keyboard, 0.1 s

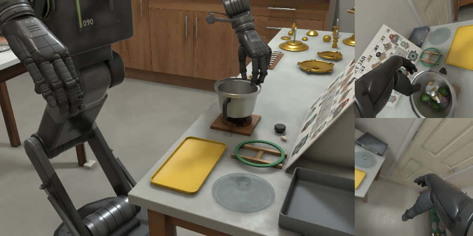R -219 264 614, 0 100 0, 76 0 -65, 96, tips 15 -12 123, 21 106 124, 4 106 125, -13 107 122, -28 104 102. L 202 413 1052, -1 100 -1, -45 0 89, 36, tips 15 -21 124, 23 -72 126, 7 -72 125, -9 -40 66, -21 -39 60. Base. Camera 584, -1 46 89, 100 3 0

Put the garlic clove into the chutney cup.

L> d9 s6 q4
